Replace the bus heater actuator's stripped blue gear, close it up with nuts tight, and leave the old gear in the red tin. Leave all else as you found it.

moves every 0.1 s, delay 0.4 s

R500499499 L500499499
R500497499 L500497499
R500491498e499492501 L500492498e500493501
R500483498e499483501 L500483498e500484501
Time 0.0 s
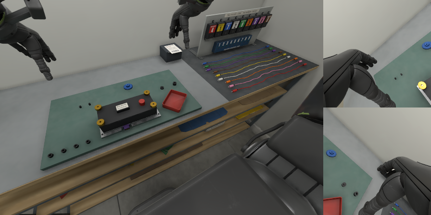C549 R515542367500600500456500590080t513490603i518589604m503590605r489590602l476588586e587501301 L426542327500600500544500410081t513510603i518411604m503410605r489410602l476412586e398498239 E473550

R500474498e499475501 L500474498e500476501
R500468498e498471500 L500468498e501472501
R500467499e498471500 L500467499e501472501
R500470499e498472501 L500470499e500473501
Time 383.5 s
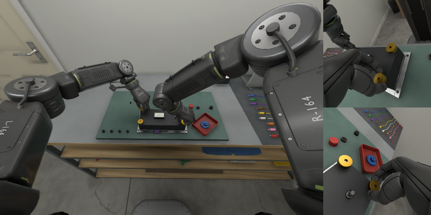C548 R525615332500600500600500500019t513523604i520554605m506555605r491536547l482535542e551521307 L476615353501600500423500564019t512477605i520446605m505445605r491465547l482465543e420554310 E500549

R501498498500482500500i500501500e496490496 L500499499500482500500i500499500m500499500r500501500e486495495
R501499499500467500500t500498500i500502500m500501500 L500499498500467500500t500501500i500498500m500498500
R501500498500451500500t500498500i500502500m500502500 L500500498500452500500t500502500i500498500m500498500e463490483
R500500498500442500500t500495500i500505500m500505500r500500501l500500501e527493496 L500499498500442500500t500505500i500495500m500495500r500500501l500500501
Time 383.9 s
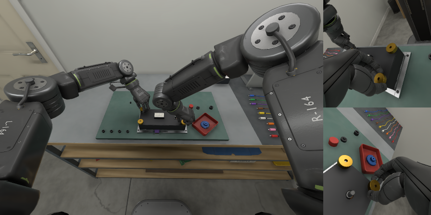C548 R525615332500600500600500500019t513523604i520555605m505556605r491536547l482535542e550521307 L476615353501600500423500564020t512478605i520446605m506445605r491464547l482465543e419554310 E500549

R500499497500437500500t500495500i500505500r500500503l500499503e546503498 L500498499500437499500t500504500r500500503l500501503
R500499498500437501500t500497500r500499503l501498503 L501498499500436499500i500496500r500501503l500501502
R501499498500448501500r500499505l500499503e548508496 L502498498500447498500r500501506l501501504e496455492
R501499498501461501500r500499504e541510496 L503498498501461498500l500500503
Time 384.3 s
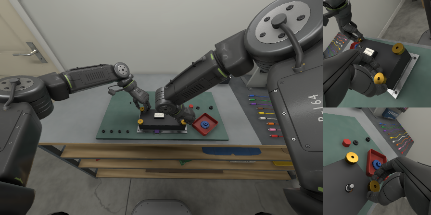C548 R525615333500600500595500532024t513521604i520557605m505557605r491536547l482535542e550517305 L476615353500600501407499537024t512480605i520444605m506442605r491465547l482465543e412552307 E500549

R501500498501471500500r500499504l500500501e537514497 L502498498500471498500t501500500
R500500499500476500500l500500501e535516496 L500499499500475499500r500500502l500500501e531454505
R500500499500477500500t500501500r500500502l500500501e534517495 L499499498500477500500l500500501e530462504
R501499499500475501500l500500501e538519493 L500499496499476500500r500500501e511486500
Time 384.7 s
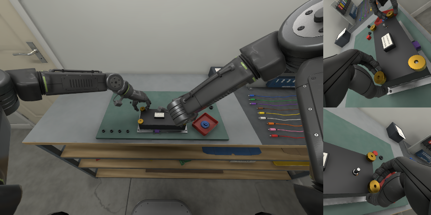C548 R525614333500600499547501588033t513516604i520562605m505562605r492534552l482533546e568518303 L476615353499600500408499462032t512483605i520439605m506438606r492466552l482466547e405536302 E500549

R501500499500465501500l501500501e550527486 L502500496499465500500e482526499
R500499499500453501500l501500501e560535479 L501499499500452500500e472549499
R500500499500444500500l500500501e562539473 L498497503502441500500
R502500500501439500500l500500501e551534472 L498497504503437500500i499499500
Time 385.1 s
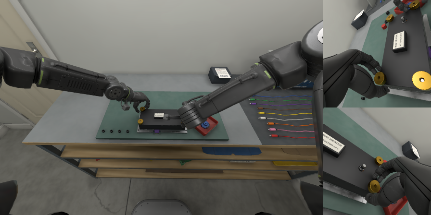C548 R525614332501600500522500598033t513516604i520562605m505562605r492534555l481533547e577521302 L476615353500600501421500439033t513483605i520438605m506438606r492466555l482466548e412524302 E500549

R503500500501442501500l500500501e536523477 L500497502502441499500
R502499499501448502500 L501498500502447500500e530506517
R500498499500453502500l500500501e496482498 L500499499501452500500e537497517
R499498501501458502500e494489502 L499500499500456501500e542488515
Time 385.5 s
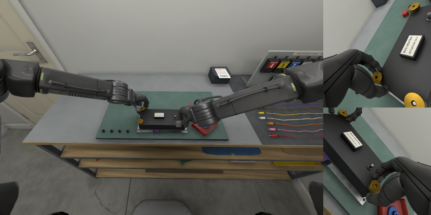C548 R525615332501600498474502596032t513517604i520562605m505562605r492534555l482533548e595531296 L476615352499600498457498410033t513483605i520439605m506438606r492466555l481466549e407534303 E500549

R498497503501461501500e503515501 L499500499500459501500e547481513
R499498502501463501500 L499499499500461501500e546477509
R500499499500458501500 L500499499500458501500e552477507
R500499498500449501500 L500499499500450501500e557481505
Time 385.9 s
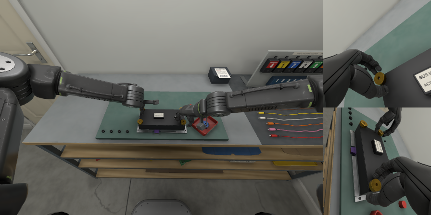C548 R525615332502600499417502556032t513517604i520562605m505562605r492534555l482533549e601532291 L476615353501600500526500403033t513483605i519438605m506438606r492466555l481466549e418536309 E500549

R499499498500444502500 L499498499500445500500e555489504
R498499498499446502500 L499498499500447500500e550495502
R498498499499457502500t500504500i499495500m500495500 L500498499500457500500t500494500i500504501m500506500l501501501e540498500
R498499499500472501500 L500498499500472500500i500504501
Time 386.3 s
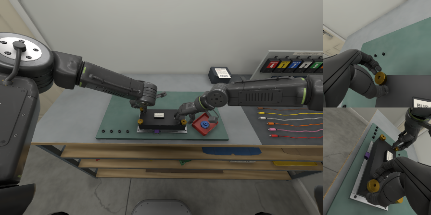C548 R525615333502600500402502521032t513517604i520562605m505562605r492534555l482533550e603540291 L476615353501600500562500422033t513483605i519438605m506438606r492466555l481466549e430530311 E500549

R499499498500485500500t500504500i500495500m500495500 L500498498500485500500t500494500i500505500m500506500e515501500
R499499498t500503500i500495500m500495500 Lt500495500i500507500m500506500
Rt500503500i500495500m500495500 Lt500500499i500507499m500506499
Ri500494500m500500499 Lt500498499i500502499m499502499
